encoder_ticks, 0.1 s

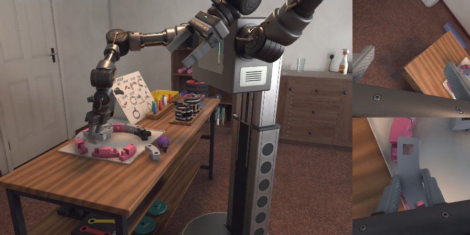R joints 89 16 -125 83 -67 -16 32, 593 -257 108, 24 -31 -92, -79 -62 0, 33. L joints 18 135 -7 144 -25 -1 -22, 420 376 522, 73 -16 -66, -3 -98 21, 110. Torso joints 784. Base. Camera 698 1062 597, -35 -88 -31, -93 37 0
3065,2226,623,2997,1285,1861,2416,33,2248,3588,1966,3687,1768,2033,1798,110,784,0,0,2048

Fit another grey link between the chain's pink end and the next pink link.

3045,2193,621,2899,1308,1886,2360,0,2250,3589,1966,3688,1768,2034,1799,110,784,0,0,2048
